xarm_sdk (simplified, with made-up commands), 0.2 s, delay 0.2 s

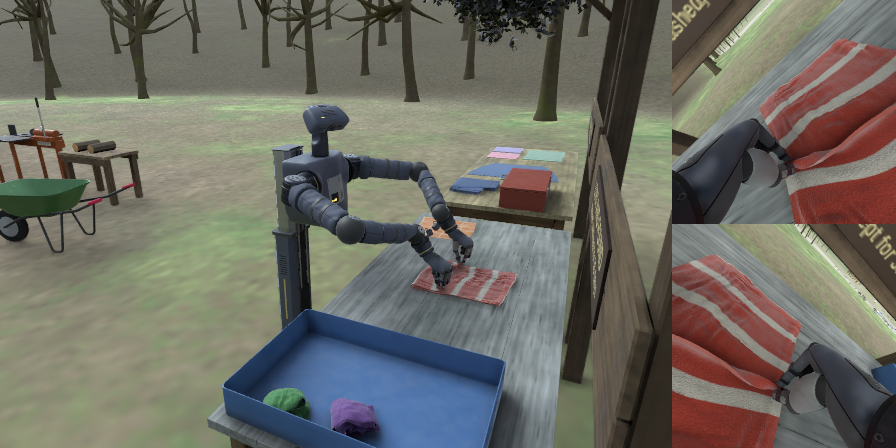R 604 -91 829, 2 -1 -100, 100 -8 2, 0, tips 15 36 125, 17 51 125, 6 45 63, -10 43 56, -22 42 51. L 622 152 829, 2 0 -100, -100 8 -2, 0, tips 15 -38 125, 17 -52 126, 6 -45 63, -10 -43 56, -22 -42 51. Base. Camera 958 -1568 1616, -44 83 -34, 88 47 -2
right.set_servo_cartesian([604.1, -90.9, 829.2, 178.7, 0.3, 85.6])
right.set_gripper_position(0)
right.move_thumb(15.4, 35.6, 125.0)
right.move_index(16.9, 50.7, 125.4)
right.move_middle(6.5, 44.8, 62.7)
right.move_ring(-9.6, 42.8, 55.8)
right.move_little(-21.8, 42.1, 51.1)
left.set_servo_cartesian([622.3, 151.6, 829.1, -178.9, 0.0, -94.7])
left.set_gripper_position(0)
left.move_thumb(15.0, -37.7, 125.3)
left.move_index(16.6, -52.3, 125.8)
left.move_middle(6.5, -44.8, 63.0)
left.move_ring(-10.0, -43.0, 55.7)
left.move_little(-21.9, -41.9, 50.9)
base.move(0.0, 0.0, 0.0)

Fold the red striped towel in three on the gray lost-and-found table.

right.set_servo_cartesian([607.0, -90.9, 829.1, 178.7, 0.2, 85.5])
right.move_thumb(20.2, 77.3, 102.4)
right.move_index(25.0, 12.3, 100.3)
right.move_middle(6.5, 44.5, 63.3)
right.move_ring(-9.7, 43.1, 55.7)
right.move_little(-21.5, 42.1, 51.1)
left.set_servo_cartesian([627.2, 151.3, 828.9, -178.8, 0.0, -94.7])
left.move_thumb(21.1, -79.2, 101.9)
left.move_index(25.1, -13.2, 101.1)
left.move_middle(6.5, -44.6, 63.1)
left.move_ring(-9.9, -42.6, 55.9)
left.move_little(-21.5, -41.6, 51.0)
